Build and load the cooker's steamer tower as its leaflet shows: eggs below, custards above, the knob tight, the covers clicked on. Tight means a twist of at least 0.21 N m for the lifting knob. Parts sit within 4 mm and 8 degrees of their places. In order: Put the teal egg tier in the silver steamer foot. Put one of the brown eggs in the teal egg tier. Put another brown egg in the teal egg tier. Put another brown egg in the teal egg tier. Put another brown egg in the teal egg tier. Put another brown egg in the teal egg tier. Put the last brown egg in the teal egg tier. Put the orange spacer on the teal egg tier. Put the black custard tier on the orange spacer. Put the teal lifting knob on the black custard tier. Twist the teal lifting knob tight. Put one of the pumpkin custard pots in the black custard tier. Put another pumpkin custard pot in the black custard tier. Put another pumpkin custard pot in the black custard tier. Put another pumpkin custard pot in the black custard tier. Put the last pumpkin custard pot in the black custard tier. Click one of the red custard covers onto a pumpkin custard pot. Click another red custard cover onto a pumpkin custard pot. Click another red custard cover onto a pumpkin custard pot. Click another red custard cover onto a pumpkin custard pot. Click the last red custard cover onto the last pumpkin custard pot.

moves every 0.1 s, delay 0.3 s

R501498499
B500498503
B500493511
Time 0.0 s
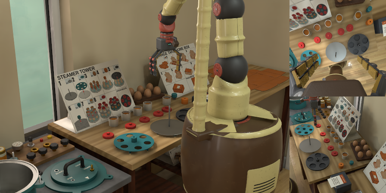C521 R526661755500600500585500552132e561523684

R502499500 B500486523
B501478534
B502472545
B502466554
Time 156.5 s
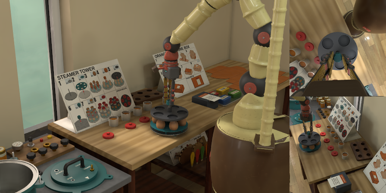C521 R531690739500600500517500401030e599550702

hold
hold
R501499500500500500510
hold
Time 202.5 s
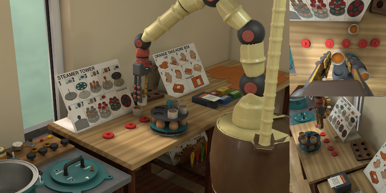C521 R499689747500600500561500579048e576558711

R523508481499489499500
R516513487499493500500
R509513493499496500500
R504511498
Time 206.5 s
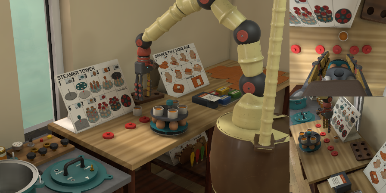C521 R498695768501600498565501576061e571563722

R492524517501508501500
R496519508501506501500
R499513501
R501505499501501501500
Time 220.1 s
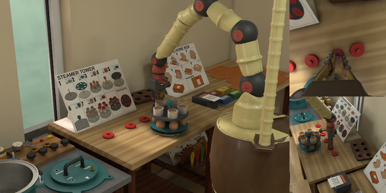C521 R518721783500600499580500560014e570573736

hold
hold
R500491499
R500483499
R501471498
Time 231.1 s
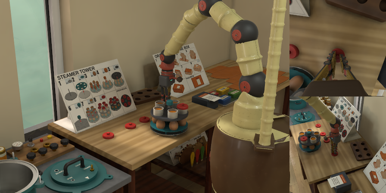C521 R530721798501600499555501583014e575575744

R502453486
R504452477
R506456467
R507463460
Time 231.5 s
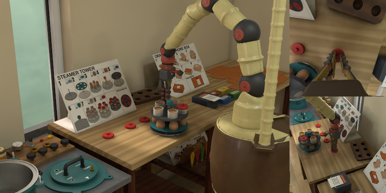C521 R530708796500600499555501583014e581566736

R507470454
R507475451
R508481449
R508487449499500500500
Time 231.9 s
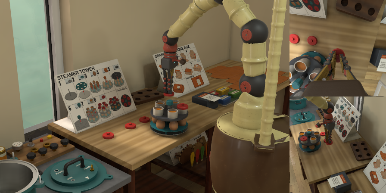C521 R533690782500600500555500583014e591555720

R508496455
R506503464
R504509479
R502511491
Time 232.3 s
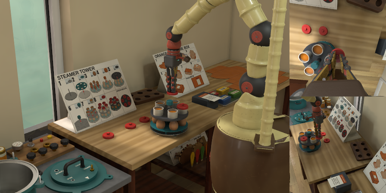C521 R536684761500600500555500583014e601550706

R501507497
R501502499
hold
hold
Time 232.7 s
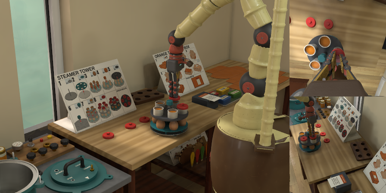C521 R538687753500600500555500583014e601550705

hold
hold
R501499501
R501499501
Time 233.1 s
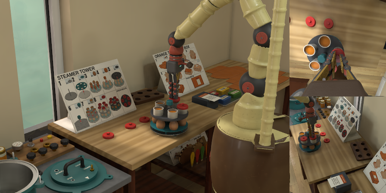C521 R538688753500600499555500583014e601550705

hold
hold
R501499499
R501501499
R501503499
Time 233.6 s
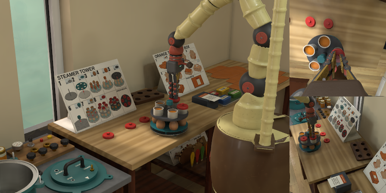C521 R538688753500600499555500583014e601550705

R501504500
R501504500
R502504500
R502505499
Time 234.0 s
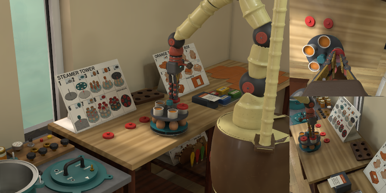C521 R538689753500600499555500583014e600551706

R501505499
R501505499
R501507499
hold
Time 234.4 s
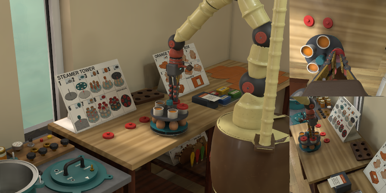C521 R538691753500600499555500583014e599551707

R501507499
hold
hold
R502501499
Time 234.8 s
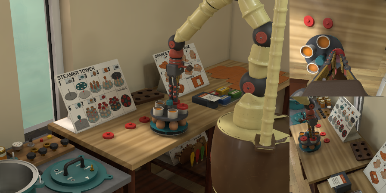C521 R538692753500600500555500583014e598552707

R502496499500500500510
R502495499500500500508
hold
hold
hold
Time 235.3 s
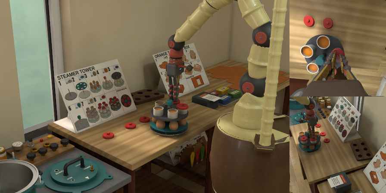C521 R538691753500600500555500583014e599551707

hold
R500497500
R500492500
R499485499500500500503
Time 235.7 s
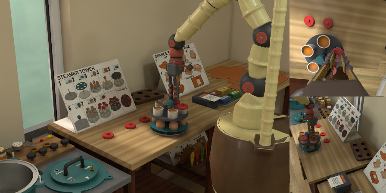C521 R538691753500600500555500583022e600551706

R493478498
R484475497
R469483495
R457495493
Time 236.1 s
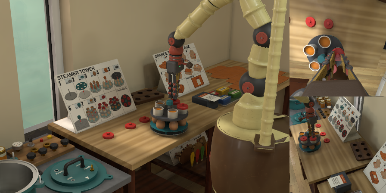C521 R537687753500600499555500583022e601550705

R451506492
R450513492
R452518492
R453521492
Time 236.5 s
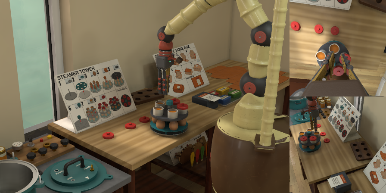C521 R522682751501600500555500583025e596550706

R455525492
R457529493
R461534494
R467537495
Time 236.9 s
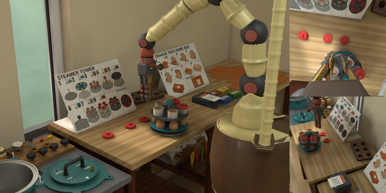C521 R501690747502600500555499583025e579557711

R478536496
R488532498
R496524499
R499516500
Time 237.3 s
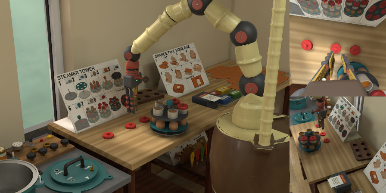C521 R484705744502600500555499583025e561568714

R501507500
hold
hold
hold
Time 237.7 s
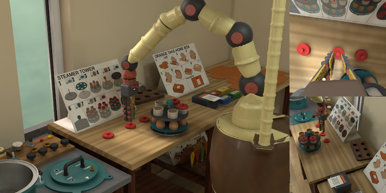C521 R482715744501600500555500583025e554574716

hold
R501503501
R501506501
R501509500
R501509500
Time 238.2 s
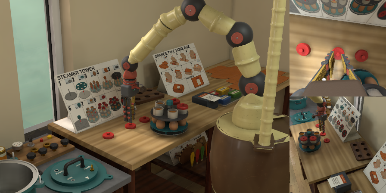C521 R482716744500600500555500583025e554575716

R501508500
R501505500
R501502500
hold
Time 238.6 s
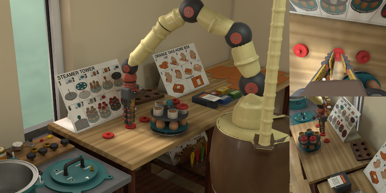C521 R482720744501600500555500583025e552577717

R501499500500500500490
R501499500500500500490
R501499500500500500490
hold
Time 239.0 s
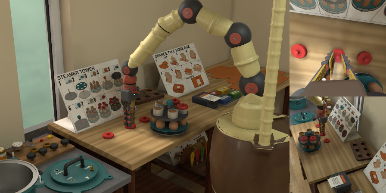C521 R482721744500600500555500583025e552577717

R501499500500500500487
R501498500
hold
hold
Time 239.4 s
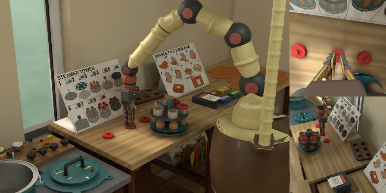C521 R482721744501600500555500583015e551578717

hold
hold
hold
R501492500
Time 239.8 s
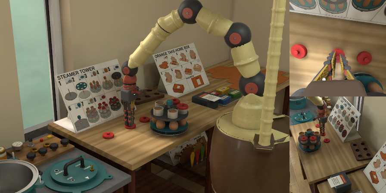C521 R482721744501600500555500583014e551578717

R501484500
R502473500
R503465500
R506457498
R510453496
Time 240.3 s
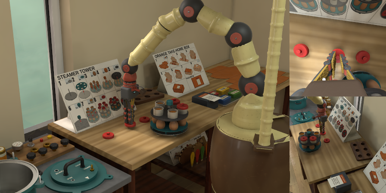C521 R482717744500600500555500583014e553576717

R518453494
R527458491
R535466487
R541474485
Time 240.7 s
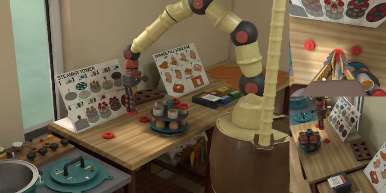C521 R485699743500600500555500583014e562567713

R544484484
R544491485
R538498487
R530503490
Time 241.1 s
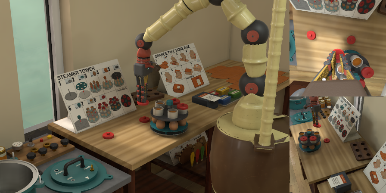C521 R500686737499600500555500583014e579556707

R520507493
R511507496
R505505499
hold
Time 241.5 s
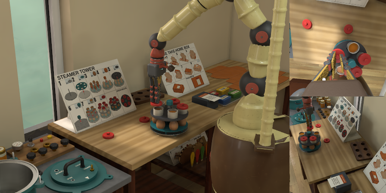C521 R516686732500600500555500583014e592552702

hold
hold
R502498500
hold
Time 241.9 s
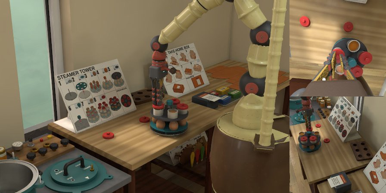C521 R517688732501600500555500583014e592552702

R502498500
hold
hold
hold
R501501500
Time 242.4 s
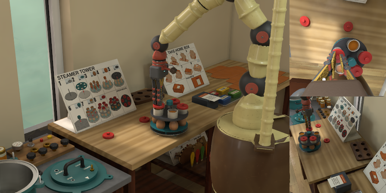C521 R517688732501600500555500583014e592552702

R500504500
R500505500
R501504501
R501504501
R501504500
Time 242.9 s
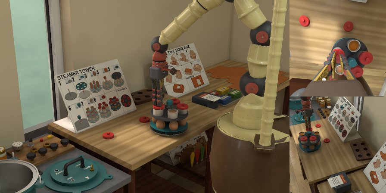C521 R517689732501600500555500583014e591552702

R501504500
R501504500
R502507500
R502509500
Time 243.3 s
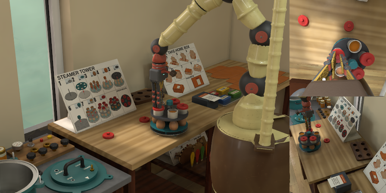C521 R517691732501600500555500583014e590553703

hold
hold
R502503500
R502498500500500500510
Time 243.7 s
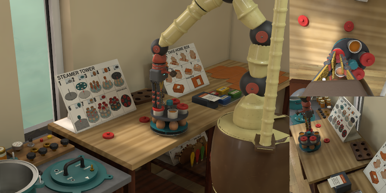C521 R517692732500600500555500583013e589553703

R502497500500500500508
hold
hold
hold
hold
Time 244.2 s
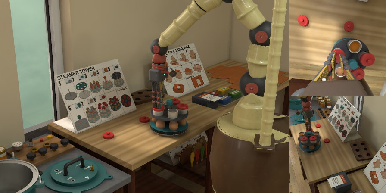C521 R517692732501600500555500583013e590553703

hold
hold
R501498500
R501493501
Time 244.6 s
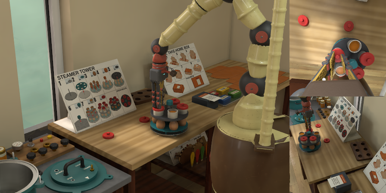C521 R517691732500600500555500583022e590553703

R500486502500500500503
R497481509
R493481517
R487490527
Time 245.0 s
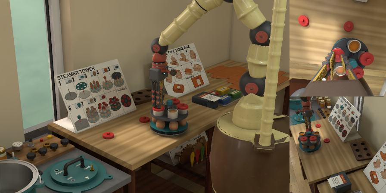C521 R517689732501600500555500583022e591552702

R482500536
R480510541
R481518541
R483526536
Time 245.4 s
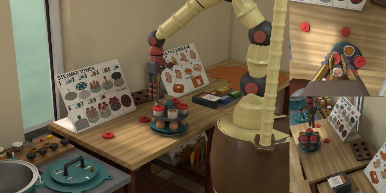C521 R512684740501600499555500583025e590552704

R486531531
R489537524
R493540517
R497536509
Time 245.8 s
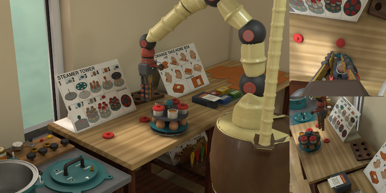C521 R503694757501600499555500583025e577559715

R499529503
R500521499
R501514499
R500506499
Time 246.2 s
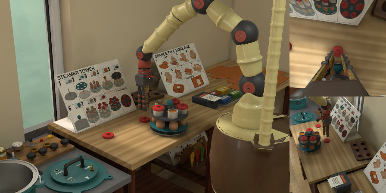C521 R500710764501600499555500583025e566568724

R501501499
hold
hold
hold
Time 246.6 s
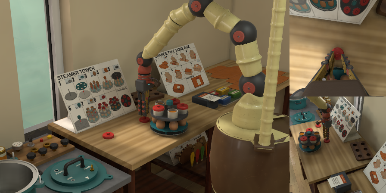C521 R500716764501600500555500583025e563572725

hold
R500499499
hold
R500498499
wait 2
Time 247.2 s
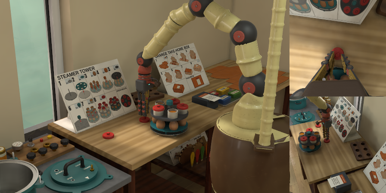C521 R500716764501600500555500583025e563572725

hold
R501502499
R501506499
R501509499
R501509499
R501508499
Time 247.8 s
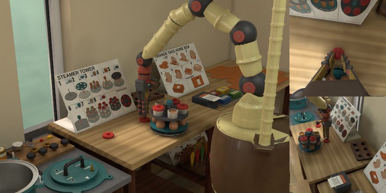C521 R500717764501600500555500583025e562573726

R501505499
R501502499
hold
hold
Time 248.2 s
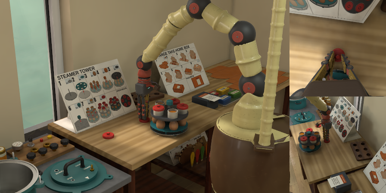C521 R500721763501600500555500583025e561574727

R501499500500500500482
hold
hold
R501499499
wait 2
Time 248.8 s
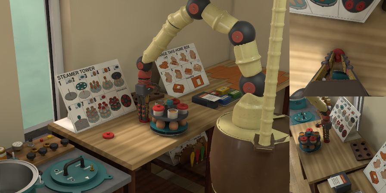C521 R500721764500600500555500583024e561575727

hold
hold
hold
hold
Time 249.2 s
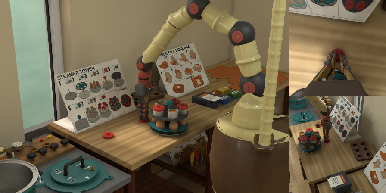C521 R500721763501600500555500583014e561575727

R501491500
R501482500
R501468499
R502458498
R503449498
